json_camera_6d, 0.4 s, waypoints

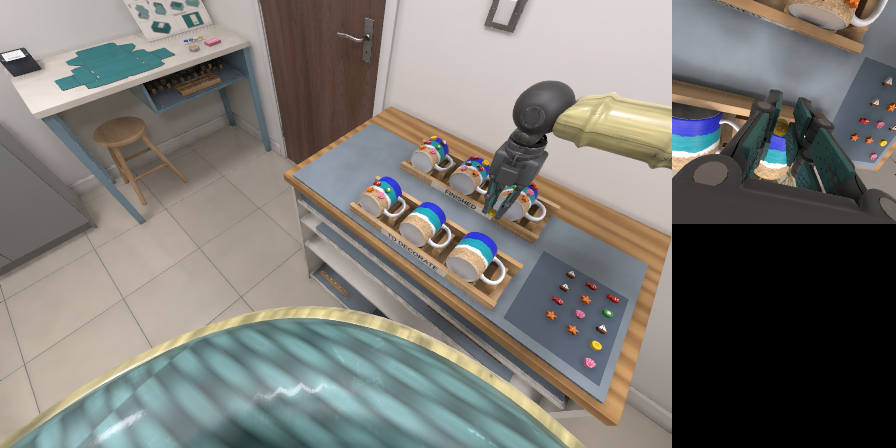R 378 -44 644, 9 67 74, 71 47 -52, 16. Base. Camera 1438, 0 -61 -80
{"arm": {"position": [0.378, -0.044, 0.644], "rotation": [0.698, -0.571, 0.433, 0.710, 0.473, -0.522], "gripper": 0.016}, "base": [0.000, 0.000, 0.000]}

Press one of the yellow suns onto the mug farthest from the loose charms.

{"arm": {"position": [0.241, -0.118, 0.701], "rotation": [0.699, -0.573, 0.428, 0.688, 0.376, -0.621], "gripper": 0.000}, "base": [0.000, 0.000, 0.000]}
